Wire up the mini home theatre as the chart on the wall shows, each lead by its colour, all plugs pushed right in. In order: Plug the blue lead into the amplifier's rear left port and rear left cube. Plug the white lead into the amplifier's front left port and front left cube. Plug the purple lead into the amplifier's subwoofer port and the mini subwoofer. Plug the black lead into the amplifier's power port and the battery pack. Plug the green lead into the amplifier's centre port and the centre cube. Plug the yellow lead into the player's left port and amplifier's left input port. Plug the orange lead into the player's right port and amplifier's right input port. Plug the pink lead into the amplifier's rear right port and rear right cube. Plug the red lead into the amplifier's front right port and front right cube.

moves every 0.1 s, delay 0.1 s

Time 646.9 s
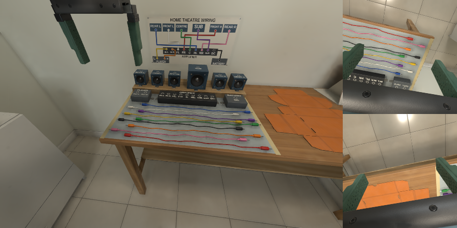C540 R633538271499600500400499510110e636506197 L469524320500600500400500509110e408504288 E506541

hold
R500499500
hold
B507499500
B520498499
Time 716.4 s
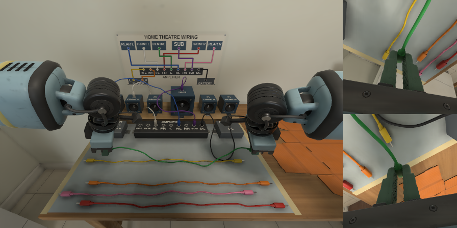C536 R570587317531594513522480595011e619523272 L447585316472596506524514404011e395518279 E500537

R464485508509510513500 L512473525507493487500
R463488509509510513500e490493506 L512476528507493486500
R463490509509510513500 L512479531508492486500
R462491509510510513500 L512482533508492487500
R462494509510511513500 L512485534508493487500
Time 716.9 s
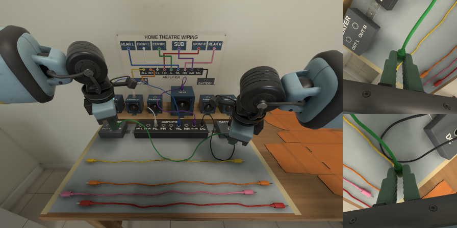C536 R550580321511596525546472584011e615519275 L454571331495598518542518411011e393516277 E500537

R462495509510510513500 L512486535509493487500
R461495510510510513500e485498510 L512487535508493486500e503502503
R461495510510510513500e483499511 L512488536508493486500
R462497511510510513500e481502512 L512490537508492486500
R462499513509510513500e481502512 L513493537508492486500
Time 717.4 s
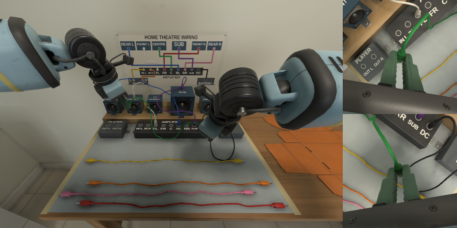C536 R528577326495590542568472568011e606519281 L460563350516593533559518421011e395518279 E500537

R463500515509510513500 L514496537509493487500
R464503517510510513500 L514498537509493487500
R466507519510510513500 L515502537508492486500
R468509521510510513500 L516506536508492486500
R474512523510511513500 L516510533508493486500
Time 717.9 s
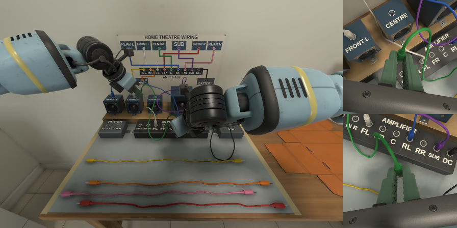C536 R508579335484579560586481548011e594523288 L468562371532580550573512433011e399524284 E500537

R481514523510511513500 L515512529509493487500
R487514520511510513500 L512513523509492487500
R492512515510510512500e494521505 L510512516508492487500
R497509510508508510500e496516503 L507509510506494489500e497509500
R498506507506506507500 L504506505505496492500
